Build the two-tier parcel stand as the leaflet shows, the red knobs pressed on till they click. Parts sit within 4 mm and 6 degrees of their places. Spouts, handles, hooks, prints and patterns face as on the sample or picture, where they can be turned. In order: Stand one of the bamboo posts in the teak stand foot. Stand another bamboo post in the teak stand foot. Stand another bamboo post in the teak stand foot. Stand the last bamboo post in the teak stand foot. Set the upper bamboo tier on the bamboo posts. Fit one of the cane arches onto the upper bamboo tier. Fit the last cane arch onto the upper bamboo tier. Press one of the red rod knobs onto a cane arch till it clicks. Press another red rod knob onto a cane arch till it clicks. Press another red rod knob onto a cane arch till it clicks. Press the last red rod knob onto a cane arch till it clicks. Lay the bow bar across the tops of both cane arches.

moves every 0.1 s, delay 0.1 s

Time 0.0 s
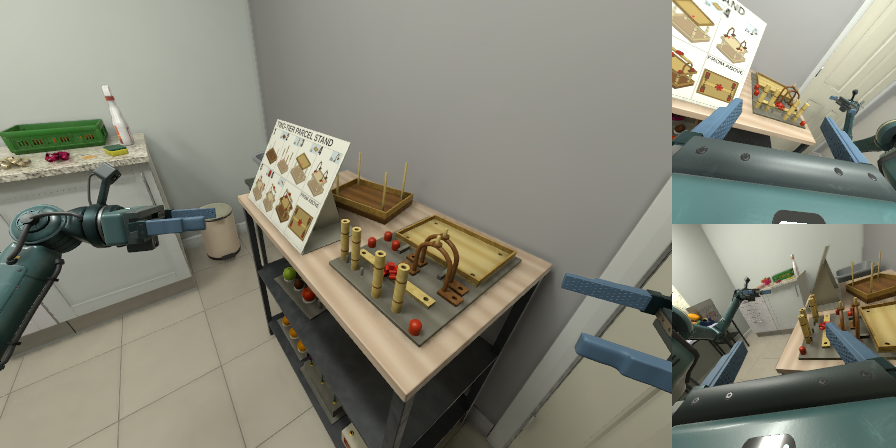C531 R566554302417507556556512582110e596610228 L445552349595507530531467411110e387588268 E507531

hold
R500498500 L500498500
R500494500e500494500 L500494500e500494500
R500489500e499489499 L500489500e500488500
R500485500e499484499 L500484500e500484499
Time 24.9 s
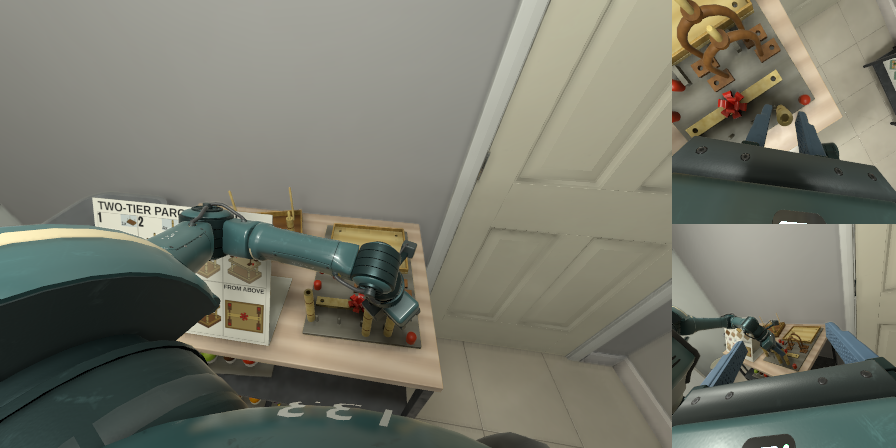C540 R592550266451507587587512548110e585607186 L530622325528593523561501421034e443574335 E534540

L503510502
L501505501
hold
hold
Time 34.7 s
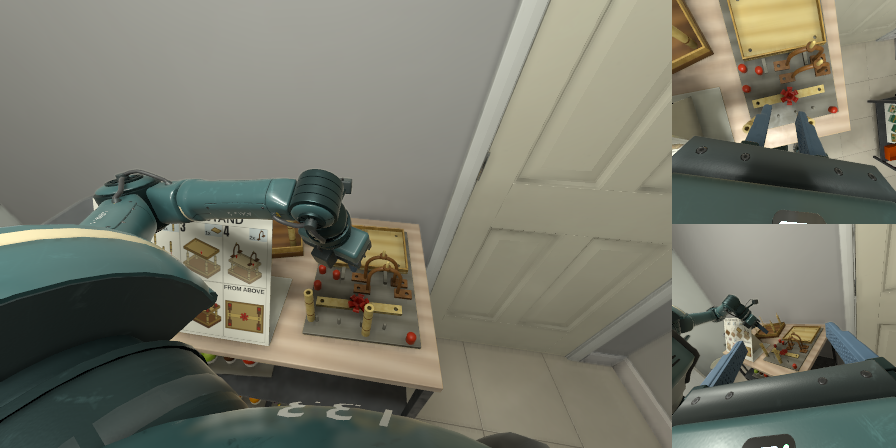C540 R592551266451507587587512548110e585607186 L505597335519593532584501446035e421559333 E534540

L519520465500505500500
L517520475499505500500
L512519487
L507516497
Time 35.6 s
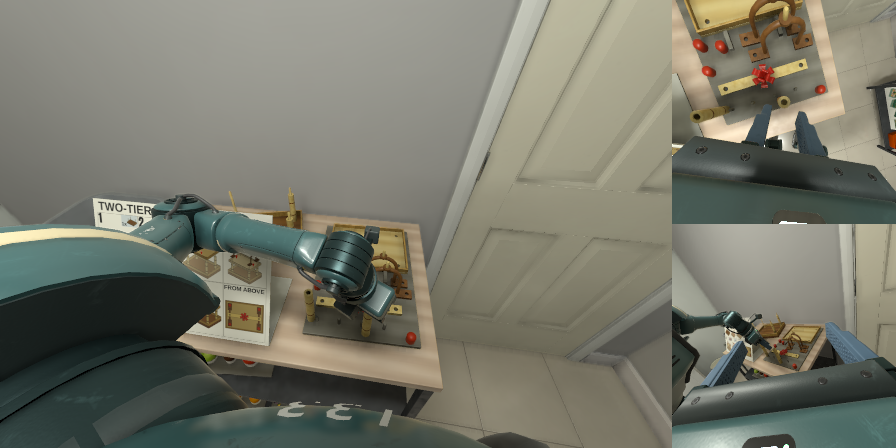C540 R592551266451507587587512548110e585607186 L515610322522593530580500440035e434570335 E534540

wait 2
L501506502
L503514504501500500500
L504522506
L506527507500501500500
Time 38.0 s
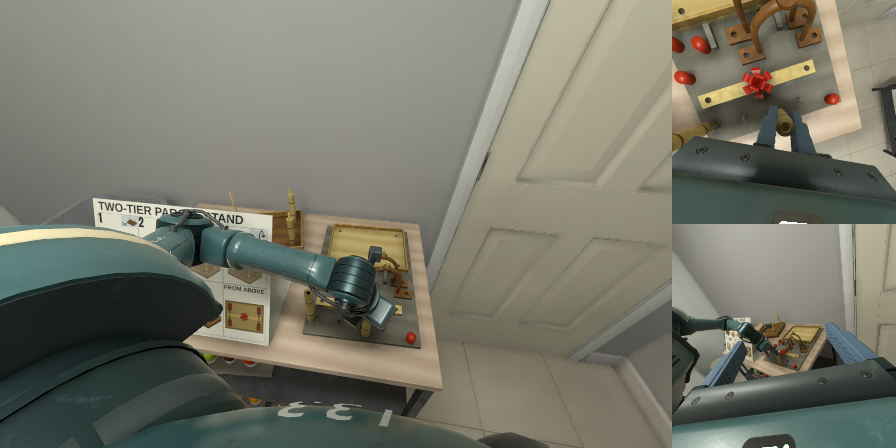C540 R592551266451507587587512548110e585607186 L518626327522593530580501439018e434575332 E534540

L499475501
L497468503500499500500e501485508
L490464509500496500500
L482464517500493500500
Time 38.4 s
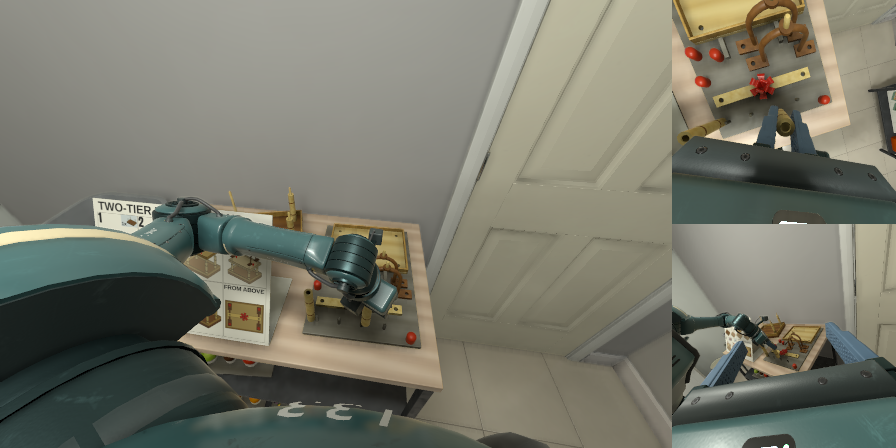C540 R592550266451507587587512548110e585607186 L517614328522593531580501441018e434571334 E534540

L475465523500491500500
L471466527500490500500
L469467529500490501500
L469467529500489501500
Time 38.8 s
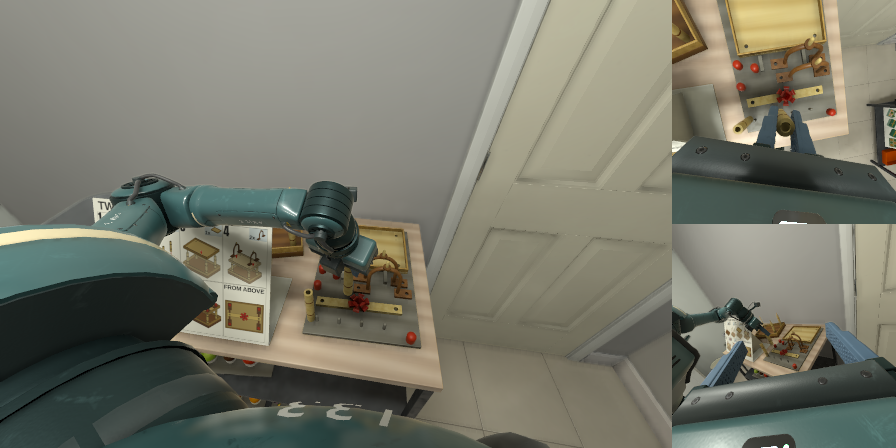C540 R592550266451507587587512548110e585607186 L505598338517593533588500452018e425561334 E534540

L468470530500489500500
L467473531500489500500
L465477533501489500500
L464481534501489500500
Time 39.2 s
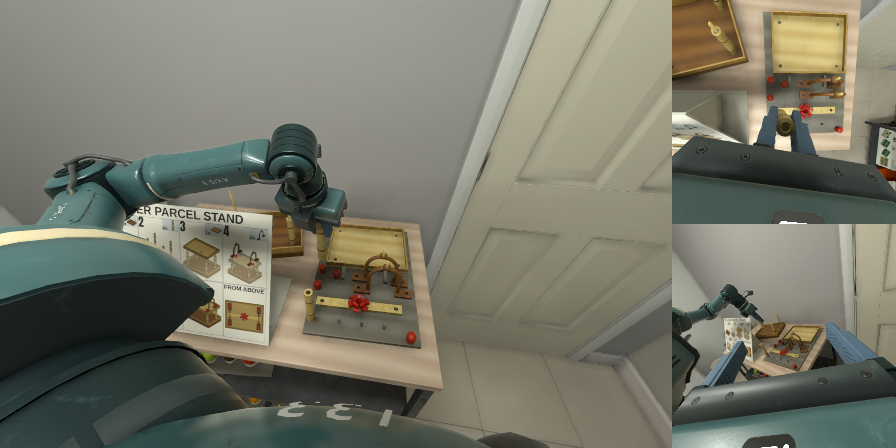C540 R592550266451507587587512548110e585607186 L491585351512593535595500468018e412551330 E534540

L463484534500489500500
L462488535500489500500
L462493536500489501500
L462496536501489501500
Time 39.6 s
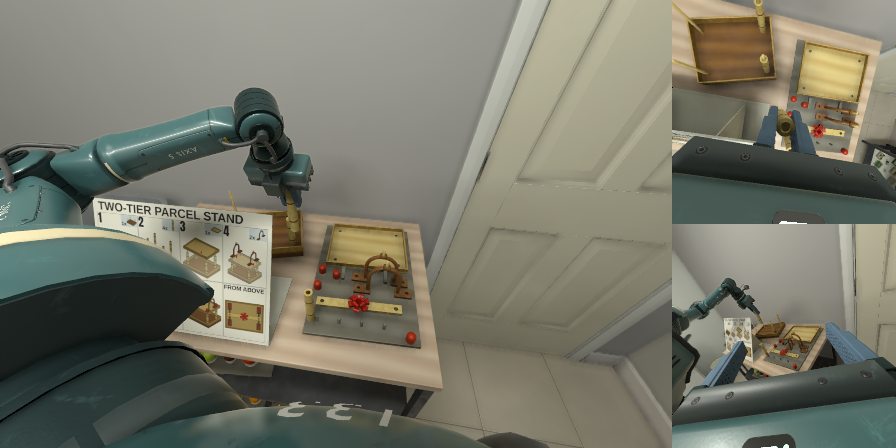C540 R592550266451507587587512548110e585607186 L474579366506593537599500484018e402544323 E534540

L461498536501489500500
L460499536500489500500
L461500536500489500500
L462500536501490500500
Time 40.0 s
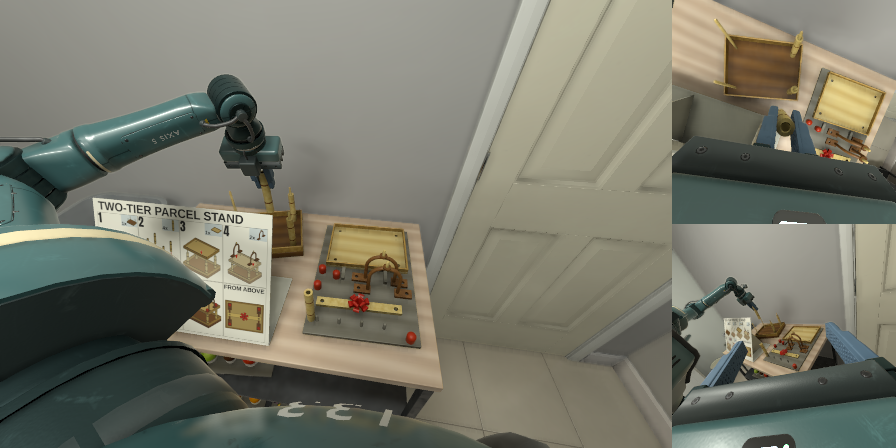C540 R592550266451507587587512548110e585607186 L456578382499593537600500501018e398541318 E534540

L461500536501490501500
L461499536501489501500
L462500536500489500500
L462500536500490500500
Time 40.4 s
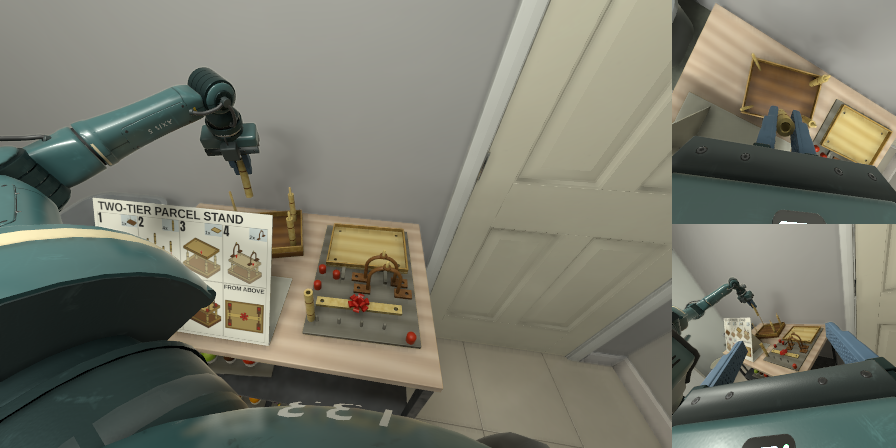C540 R592550266451507587587512548110e585607186 L439578398493593537598500518018e398542319 E534540

L461500535501490500500e511503512
L463500534501490501500e515503514
L470502529501491501500e516503514
L479507522501493501500
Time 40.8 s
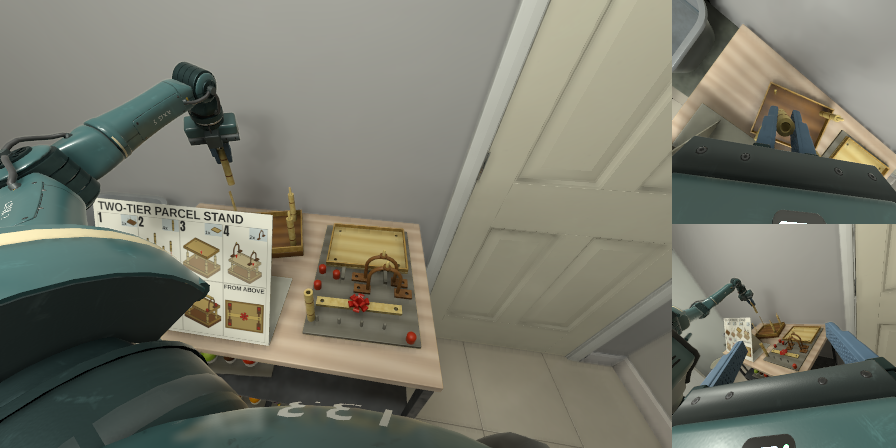C540 R592550266452507587587512548110e585607186 L422578413488593535595500532018e404544324 E534540

L488511513501496500500
L495514505
L499509501
hold
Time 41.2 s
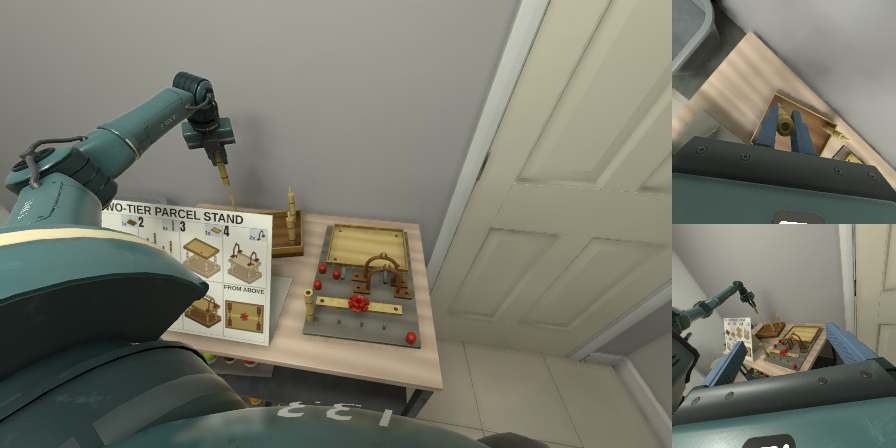C540 R592550266451507587587512548110e585607186 L417583418486593535593500537018e407545327 E534540

L501500500
hold
hold
L500500500
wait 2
L499506504
L497512507499500500500
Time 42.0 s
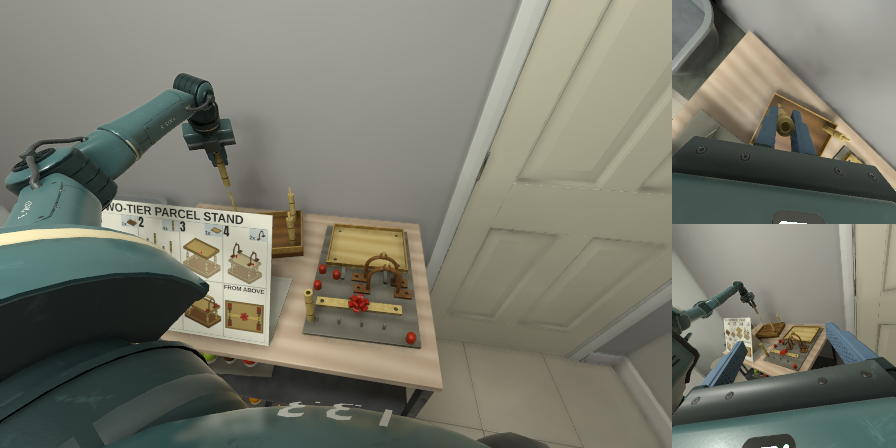C540 R592550266451507587587512548110e585607186 L417583418486593535593500537018e407545327 E534540

L497513507
L498511505
L498510502
L499509501
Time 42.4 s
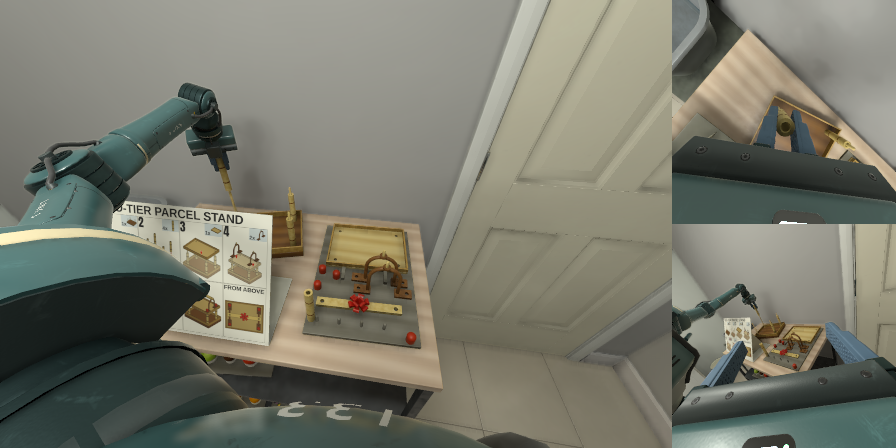C540 R592550266451507587587512548110e585607186 L415589421486593534593500537018e410547329 E534540

L500511500
L500515500
L500520500
L500526500
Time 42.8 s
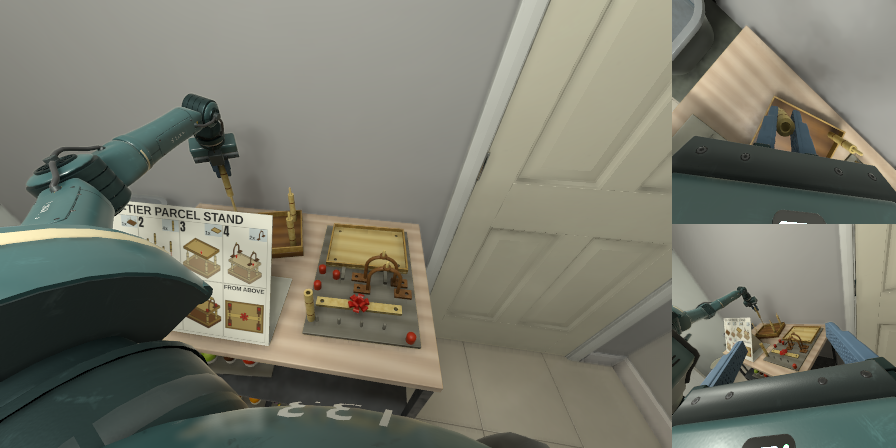C540 R592550266451507587587512548110e585607186 L415595421486593534593500537018e410548329 E534540

L500531500
L500534500
L500535499
L499534499
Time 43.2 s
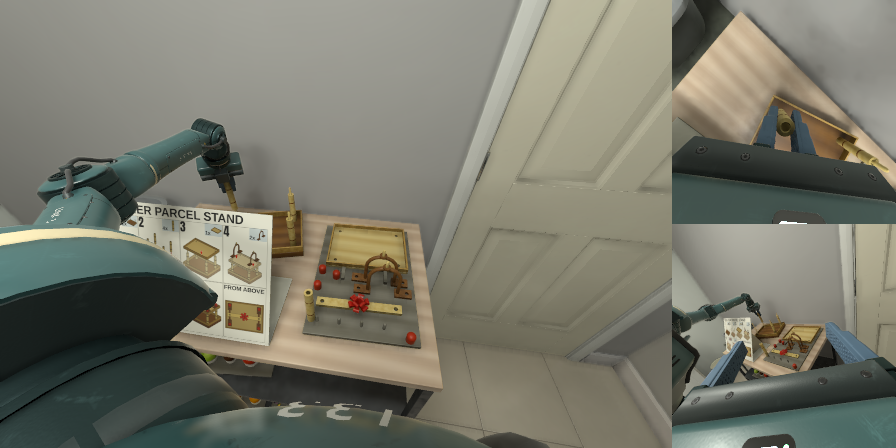C540 R592550266451507587587512548110e585607186 L415609421486593534593500537018e410552328 E534540

L500529500
L500524500
L500517500
L500512499
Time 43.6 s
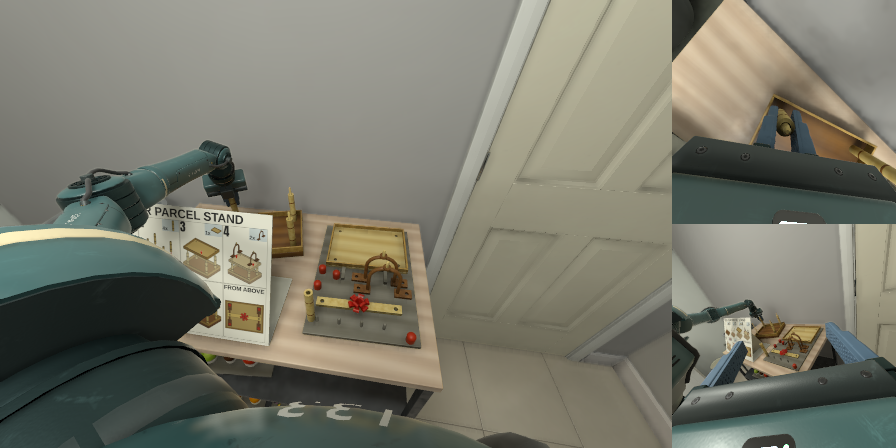C540 R592550266451507587587512548110e585607186 L415621421486593534593500537018e413557329 E534540

hold
L499501500
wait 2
L500501500500500501514
hold
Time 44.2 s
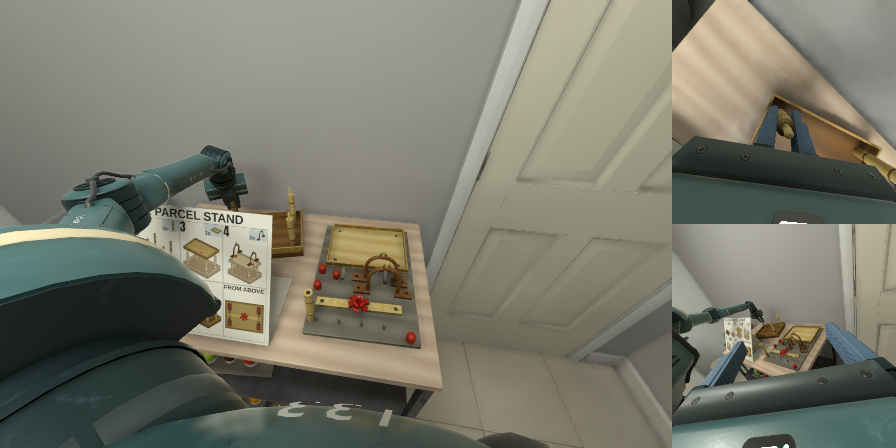C540 R592551266451507587587512548110e585607186 L415623421486593534593500537018e413558329 E534540

hold
L500500500
hold
hold
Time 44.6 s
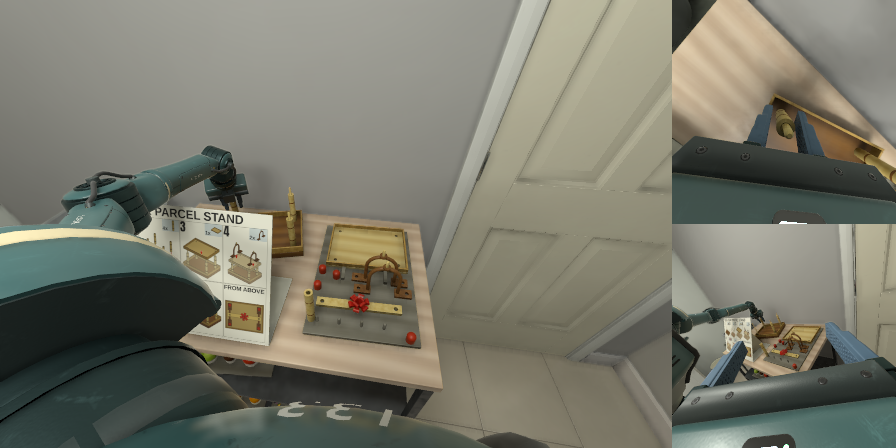C540 R592550266451507587587512548110e585607186 L415623421486593534593501537032e413558329 E534540

L500496499
L501489496
L503478492
L506467488
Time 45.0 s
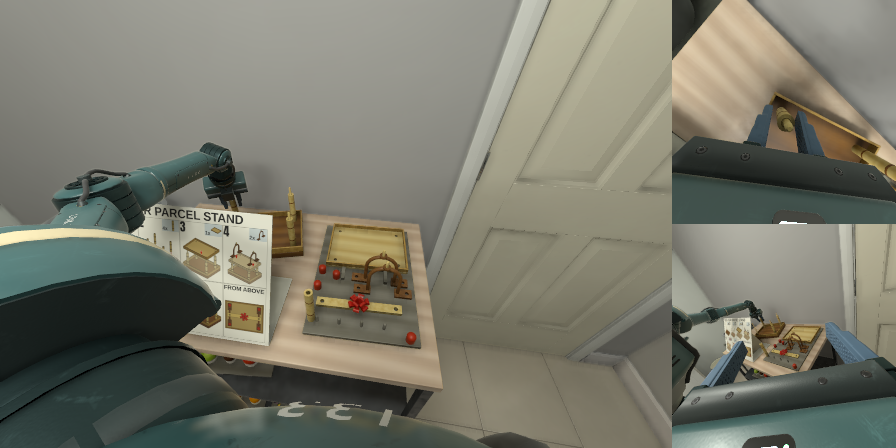C540 R592550266451507587587512548110e585607186 L416620420485593534593501537032e412557328 E534540

L510459485500500499503
L515456483
L523459482
L531464482499500500500
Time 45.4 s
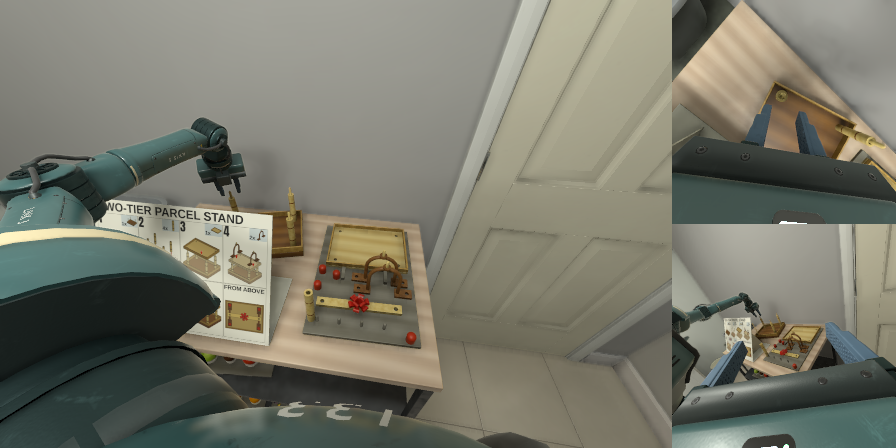C540 R592550266451507587587512548110e585607186 L421602413486593535593500537035e404549324 E534540

L536467481498500500500
L539469481
L539471479499499499500
L539473477498499499500
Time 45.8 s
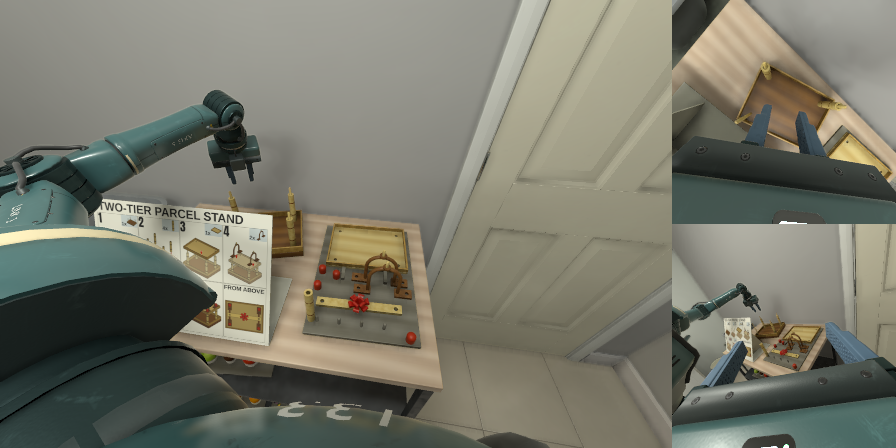C540 R592550266451507587587512548110e585607186 L437587404486593534593501537035e403546323 E534540

L538477473
L538481470
L537486466499500499500
L537491463498500499500
